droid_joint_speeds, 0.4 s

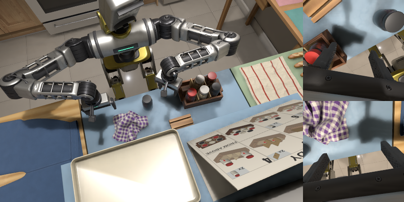R joints 118 55 -102 128 -71 89 -109, 327 -187 981, 0 0 -100, 0 -100 0, 110. L joints 103 45 -84 127 107 -97 36, 323 140 987, 0 0 -100, -72 -69 0, 69. Torso joints 349. Base. Camera 713 -22 1849, -38 7 -92, 28 96 -4

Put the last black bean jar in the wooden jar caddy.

[0.00, 0.00, 0.00, 0.00, 0.01, 0.00, 0.00, 0.00, 0.04, -0.69, -0.05, -0.21, -0.01, 0.12, 0.48, 0.37, -0.002, 0.000, 0.000, 0.000]
